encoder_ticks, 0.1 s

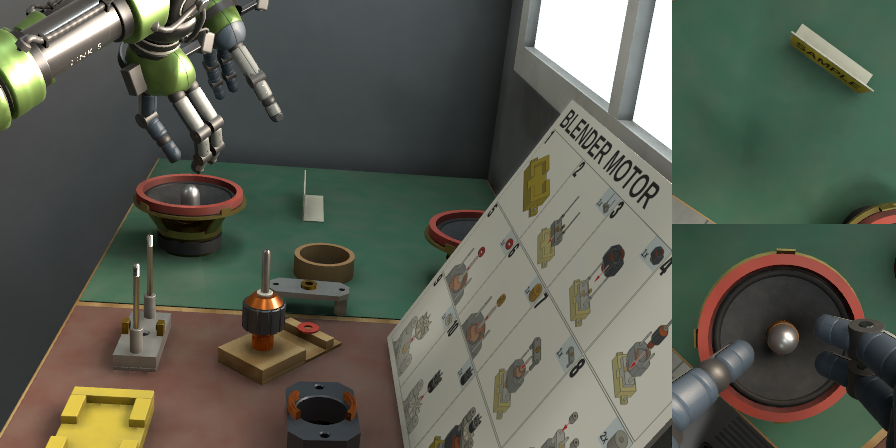R joints -50 31 82 36 -95 88, 447 298 121, 28 22 -94, 79 -60 9, 34, tips 0 -26 145, 12 25 147, -12 25 146. L joints 42 11 116 46 -104 91, 503 480 152, 37 22 -90, 52 -85 0, 126, tips 0 78 144, 12 -76 145, -12 -77 145. Torso joints 600. Base. Camera 602 -754 437, 3 94 -35, 100 0 7
1480,2403,2979,2457,968,3051,34,0,-26,145,12,25,147,-12,25,146,2522,2169,3371,2568,864,3086,126,0,78,144,12,-76,145,-12,-77,145,600,0,0,2048

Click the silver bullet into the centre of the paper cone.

1534,2374,3077,2479,885,3059,73,0,-47,145,12,46,147,-12,46,146,2521,2169,3372,2567,864,3087,126,0,77,144,12,-76,145,-12,-76,146,600,0,0,2048
